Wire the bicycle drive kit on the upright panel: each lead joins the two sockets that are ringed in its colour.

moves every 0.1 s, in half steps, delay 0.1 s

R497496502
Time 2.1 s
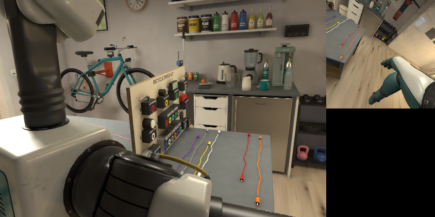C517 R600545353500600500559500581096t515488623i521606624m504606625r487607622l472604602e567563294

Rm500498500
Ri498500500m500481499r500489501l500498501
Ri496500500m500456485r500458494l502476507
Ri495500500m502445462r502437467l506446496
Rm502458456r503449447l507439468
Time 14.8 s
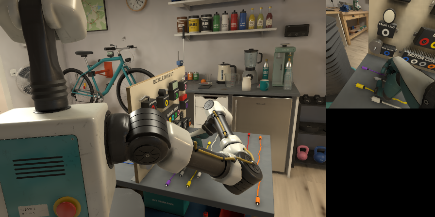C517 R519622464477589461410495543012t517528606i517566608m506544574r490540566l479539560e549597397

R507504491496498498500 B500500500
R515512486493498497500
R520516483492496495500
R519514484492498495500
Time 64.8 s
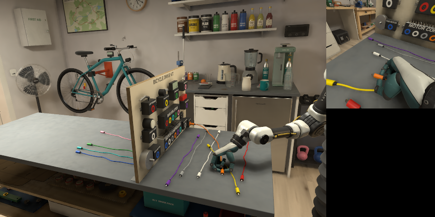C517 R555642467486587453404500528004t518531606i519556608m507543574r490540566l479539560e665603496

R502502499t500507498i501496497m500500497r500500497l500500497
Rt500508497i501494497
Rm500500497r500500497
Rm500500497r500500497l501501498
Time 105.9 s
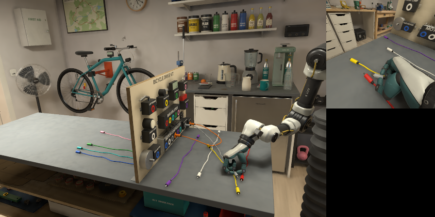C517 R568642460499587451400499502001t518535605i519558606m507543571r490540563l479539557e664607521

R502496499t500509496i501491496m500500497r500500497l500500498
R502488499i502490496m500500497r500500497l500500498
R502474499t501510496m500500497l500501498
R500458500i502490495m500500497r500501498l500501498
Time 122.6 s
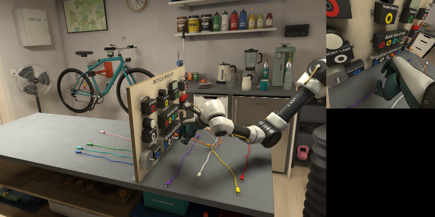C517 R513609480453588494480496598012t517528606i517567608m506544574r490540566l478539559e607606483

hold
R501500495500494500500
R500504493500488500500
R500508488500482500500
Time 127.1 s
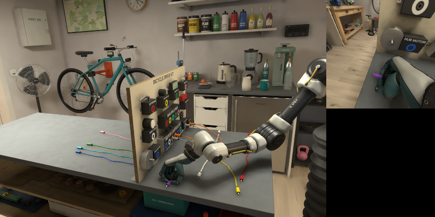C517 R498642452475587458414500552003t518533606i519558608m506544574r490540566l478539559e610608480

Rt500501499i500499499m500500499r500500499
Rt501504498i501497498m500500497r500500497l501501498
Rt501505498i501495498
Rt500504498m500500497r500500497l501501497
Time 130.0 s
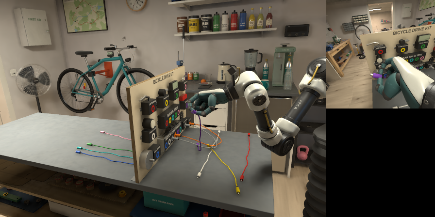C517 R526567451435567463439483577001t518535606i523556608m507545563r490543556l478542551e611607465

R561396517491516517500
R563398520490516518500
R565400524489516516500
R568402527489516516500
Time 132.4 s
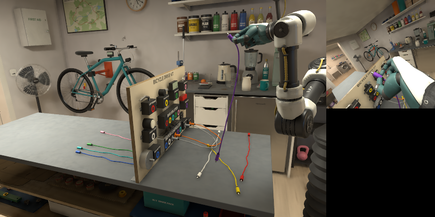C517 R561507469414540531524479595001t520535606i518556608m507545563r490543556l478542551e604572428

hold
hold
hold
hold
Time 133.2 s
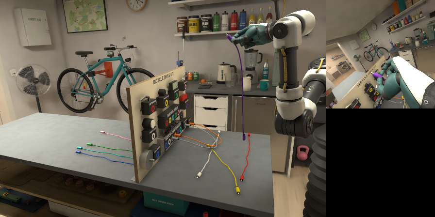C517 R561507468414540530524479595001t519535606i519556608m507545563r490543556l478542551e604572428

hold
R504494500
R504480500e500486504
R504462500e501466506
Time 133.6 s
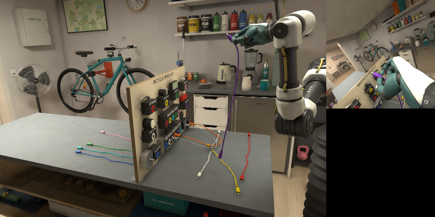C517 R561507468414540530524479595001t519535606i519556608m507545563r490543556l478542551e604572428

R505444501e501450506
R504444500e501450506
R503450498e503456505
R501464497e507468508
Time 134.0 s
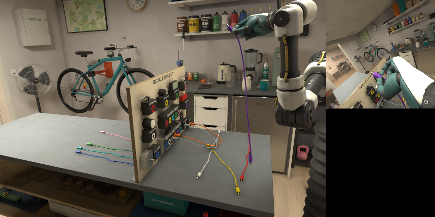C517 R561498469413540530524479595001t519535606i519556608m507545563r490543556l478542551e604563429

R501482497
hold
Rt500505498i501495497
hold
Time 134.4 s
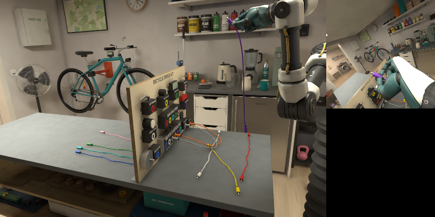C517 R561494468414540530524479595001t519535606i519556608m507545563r490543556l478542551e605559430

hold
hold
B500500498
B502502489
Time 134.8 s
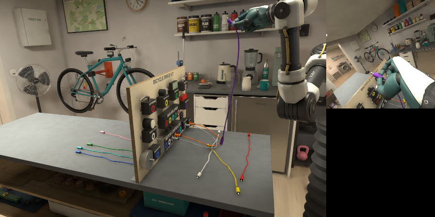C517 R561494468414540530524479595001t519535606i519556608m507545563r490543556l478542551e605559429

B506506474
B510510456
B513513442
B516515433
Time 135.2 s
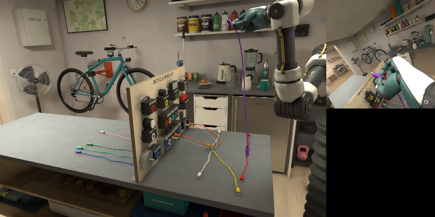C517 R562494475416540536530480593001t519535606i519556608m507545563r490543556l478542551e604559432

B516516430
B516515432
B513513440
R507496503500502500500 B511510454
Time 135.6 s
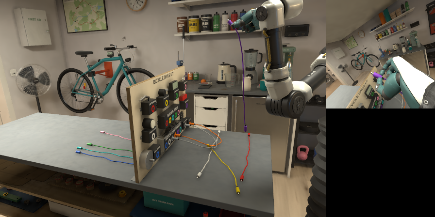C517 R567494488424540552547479586001t519535606i519556608m507545563r490543556l478542551e600559440

R505496501 B506506471
Rt499505498
hold
hold
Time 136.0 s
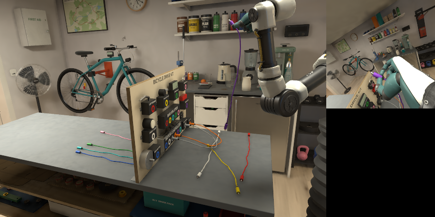C517 R571494496430540559556479580001t519535606i519556608m507545563r490543556l478542551e599559445

hold
hold
R501496495
R497500495
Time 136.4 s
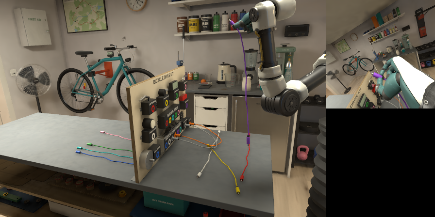C517 R571494496430540559556479580001t518535606i519556608m507545563r490543556l478542551e599559444

R488508491498498501500
R476518487498494501500
R468526482496492500500
R458532476496492500500
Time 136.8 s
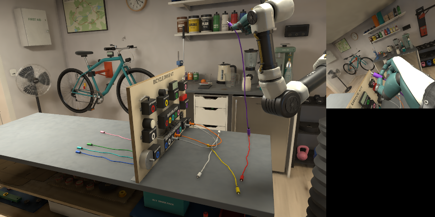C517 R568496495429540558555480581001t518535606i519556608m507545563r490543556l478542551e600560444

R449542473496490500500
R441556472494488501500
R436572475493484500500
R443584487491484501500i501494496
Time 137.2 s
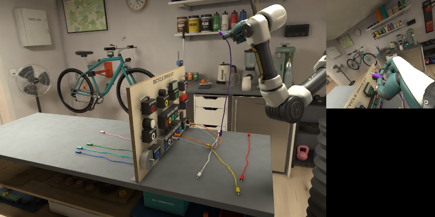C517 R558505490425542551549483585001t518535606i519556608m507545563r490543556l478542551e603566443

R457596507491482501500i501495497
R477602528493482500500t500506497i501494496
R490602546495482499500t500507496i501493495
R499596561493484497500t500508496i501492495
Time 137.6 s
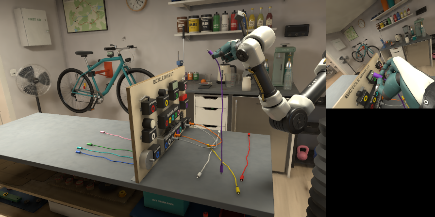C517 R548524490420544540539488591001t518535606i519556608m507545563r490543556l478542551e610578448

R506584576495486496500t500509495i501491494
R507576586497488495500t500510495i502490494
R507570589499490494500i502489493
R507568589497492490500
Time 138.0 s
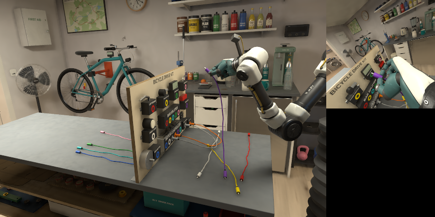C517 R547542505417547530529490595001t518535606i518556608m507545563r490543556l478542551e618592469

R507568589496494489500
R505568590496496486500
R504568588495498484500
R502568590491502482500
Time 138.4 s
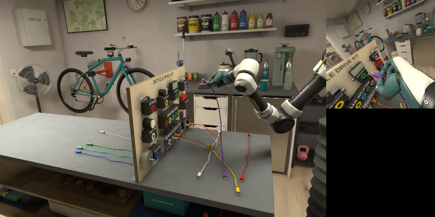C517 R548557523419553525523490597001t518535606i519556608m507545563r490543556l478542551e629596501

R502568590489506478500
R504568588488510477500
R507566586485514474500
R512564586484518473500
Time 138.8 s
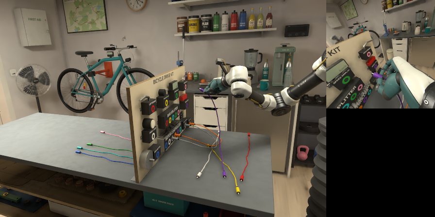C517 R549572541428565523525493597001t518535606i519556608m507545563r490543556l478542551e641585528

R517562587483522471500
R520562584483524471500
R518558580484524473500
R505554571486522476500
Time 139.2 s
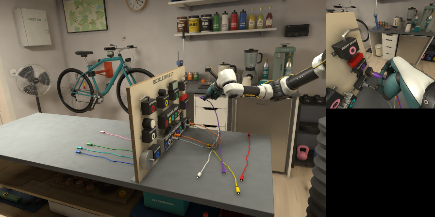C517 R552586559445580524538498593001t518535606i519556608m507545563r490543556l478542551e644572540

R485548556491514485500
R465542535495506491500
R456528520499502498500
R458516511
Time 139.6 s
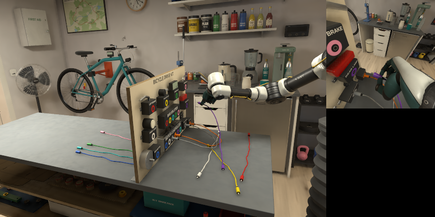C517 R551597571457588523548500588001t518535606i519556608m507545563r490543556l478542551e637576535

R466508506
R477506504t500509496i502490494
Rt500508496i502491494
Rt499504498i501494497
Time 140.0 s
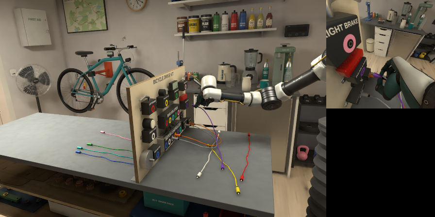C517 R543600574457588523548500588001t518535606i519556608m507545563r490543556l478542551e629579526

hold
hold
R509492495
R516490492
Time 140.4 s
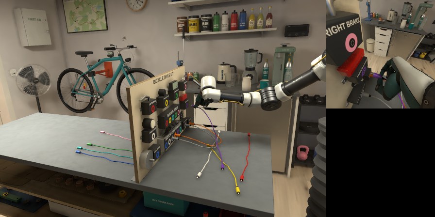C517 R543600574457587523548500588001t518534606i518556608m507545563r490543556l478542551e629579526

R524482490
R532472488
R541460483
R547464477501500502500
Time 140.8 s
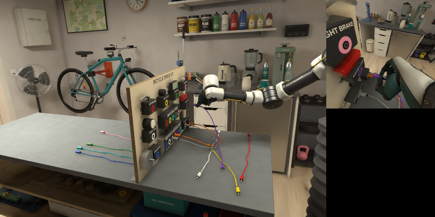C517 R547597572457587523548500588001t517534606i518556608m507545563r490543556l478542551e633578530

R537512476504504502500t500506498i501494496
R521564480504508502500t501507497i502492495
R504588484503510501500t501508496
R495572487503510501500t500504498i501494496
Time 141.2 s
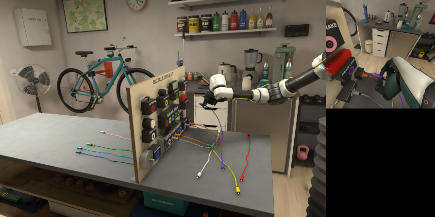C517 R554599568456586526550499587001t518535606i519556608m507545563r490543556l478542551e640578534

R495554487503508501500
R497540488
R500520493503502501500i501495497
hold
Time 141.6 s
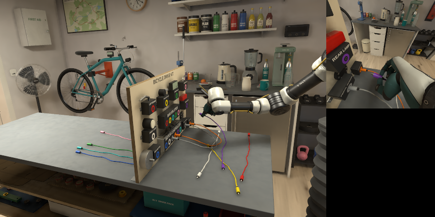C517 R553612566458586530555498584001t518534606i519556608m507545563r490543556l478542551e639586525

hold
hold
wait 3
R499498498
hold
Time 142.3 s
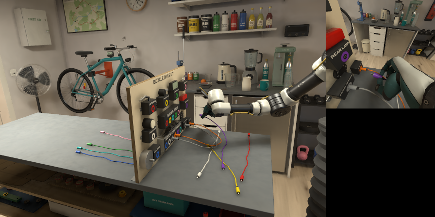C517 R553613566458585530555498584001t518534606i519556608m507545563r490543556l478542551e639587524

hold
hold
B500501499
R502496499 B503507492
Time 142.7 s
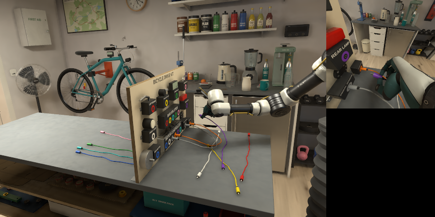C517 R553613566458585530555498584001t518534606i519556608m507545563r490543556l478542551e638587524

B510518479
R501492495500500500500 B518531463
B524543450
B529551441
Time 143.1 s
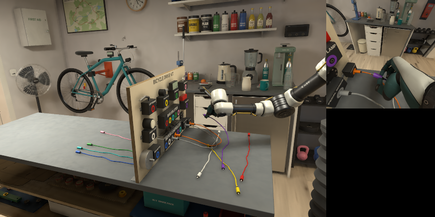C517 R561613567460585533561498579001t518534606i519556608m507545563r490543556l478542551e641587519

B532555436
B532555436
B529552439
B525544448
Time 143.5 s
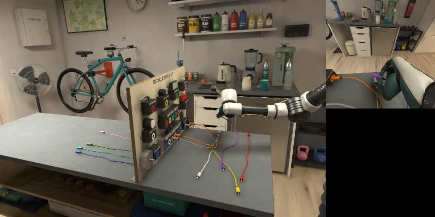C517 R578613561466585540574498567001t518534606i519556608m507545563r490543556l478542551e650587502

B519533460
B512520475
hold
hold
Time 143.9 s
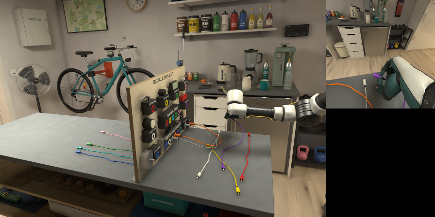C517 R587613558471585543580498560001t518534606i519556608m507545563r490543556l478542551e654586490

hold
hold
hold
hold
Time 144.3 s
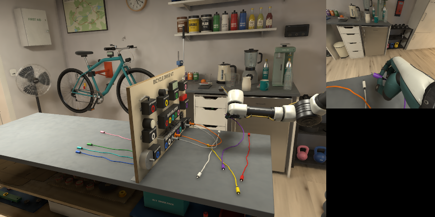C517 R588613559470585543580498560001t518534606i519556608m507545563r490543556l478542551e654587490

R499496494
hold
hold
hold
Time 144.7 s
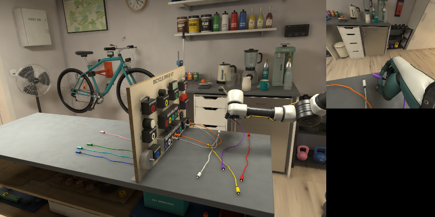C517 R588613558470585543580498560001t518534606i519556608m507545563r490543556l478542551e654587489

hold
R501510495500502500500
R499528491497504499500
R498548489496506500500
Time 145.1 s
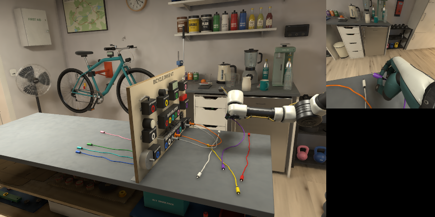C517 R588615558471586543581498559001t518534606i519556608m507545563r490543556l478542551e654587489

R497556488496508500500
R499570487497508499500
R500582484496508498500
R500578488497506499500
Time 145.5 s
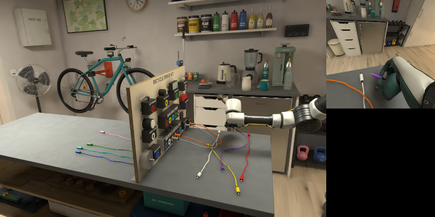C517 R588628556473587542584499555001t518534606i519556608m507545563r490543556l478542551e650591484

R500564493
R501546497t499505498i501494496
R502534499
R502518499
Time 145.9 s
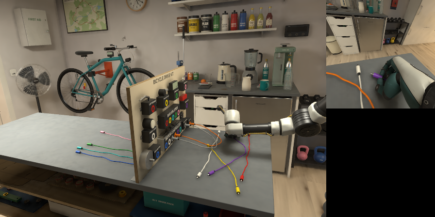C517 R587640555474587541585500553001t517534606i519556608m507545563r490543556l478542551e646594479

Ri501495497
Ri501494497
Rt500506497i501493496
Rt500508497
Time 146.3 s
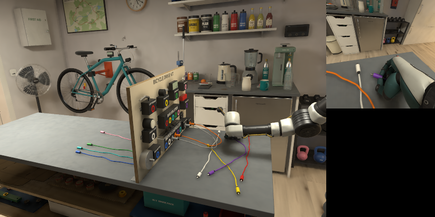C517 R587642555474587541585500553001t517534606i519556608m507545563r490543556l478542551e645594478

Rt500509496i502491495
R502502496t500510495i502490494
Rt500505498i501495497
Rt500499500i500499500
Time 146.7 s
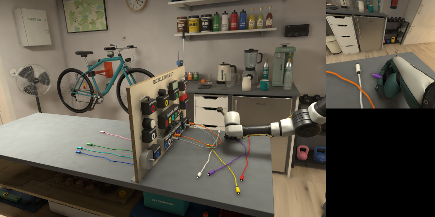C517 R587642555474587541585500553001t518535606i519556608m507545563r490543556l478542551e645594478

Rt500497500i500502500
R502502499t500495500i500504500
Rt499492501i499510500m500499503r500499502l500499501
R501498497t499492502i498511500m500499507r500496504l500500503
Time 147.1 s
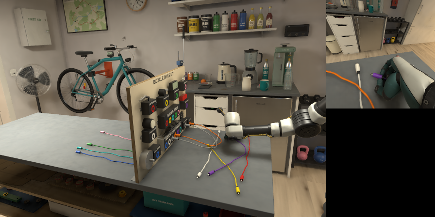C517 R588643555474587541585500553005t518531605i519558607m507545563r490543556l478542551e645594478

Rt499493501i498510500m500498507r500499505l500499503
Rt499495501i499506500m500499507r500499503l501498506
R501492497t499498500m500500506r500500507l501498506
R501478497t500504499i501495499m500501503r500499505l501499504
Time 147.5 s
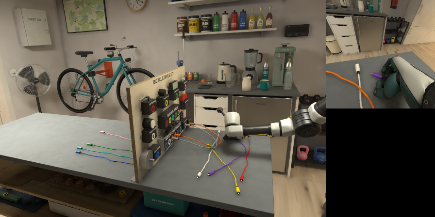C517 R588642555474587541585500553016t518525606i517569607m507543571r490541561l478540556e645594478

R505462490t500509498i501490498m500501498r500500501l501500499
R515446475t501512497i502488496m500500497r500500497
R525440460t500499501i500501501m500500502r500500501l500500501
R529438455m500500502l500500502
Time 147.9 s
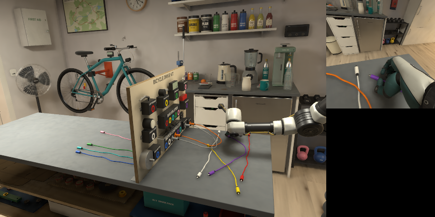C517 R589635552474587541585500553003t518534604i519560604m507544571r490540563l479539557e649594479

R526446459i499506503m500500502r500500502
R520458467m500500501r500500501l500500501
R513470478
hold
